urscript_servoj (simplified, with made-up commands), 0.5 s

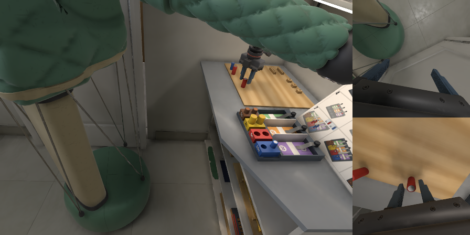R joints 52 72 -72 112 72 -77 58, 627 -457 835, 0 0 -100, -30 -96 0, 38. L joints -66 -12 23 138 17 -73 -25, 14 352 656, 0 0 -100, 0 100 0, 110. Torso joints 737. Base. Camera -295 -707 1306, 61 44 -65, 63 -77 7
right: servoj([0.9040, 1.2523, -1.2651, 1.9634, 1.2527, -1.3420, 1.0170])
right: rq_move(166)
left: servoj([-1.1601, -0.2106, 0.4033, 2.4138, 0.3008, -1.2759, -0.4440])
left: rq_move(0)
set_torso([0.737])
set_base([0.000, 0.000, 0.0000])

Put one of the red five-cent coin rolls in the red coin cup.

right: servoj([0.9069, 1.2588, -1.2614, 1.9705, 1.2583, -1.3468, 1.0166])
right: rq_move(255)
set_base([0.000, 0.000, 0.0003])
